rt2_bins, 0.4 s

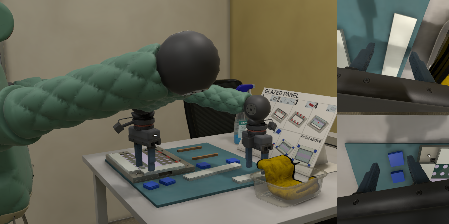R 523 -88 94, 0 0 -100, -36 93 0, 56. L 906 -122 44, 0 0 -100, 11 -99 0, 70. Camera 233 -1225 476, 31 94 -18, 95 -32 -3

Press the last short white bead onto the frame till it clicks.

0 128 128 128 128 128 128 126 118 128 117 128 128 128 92
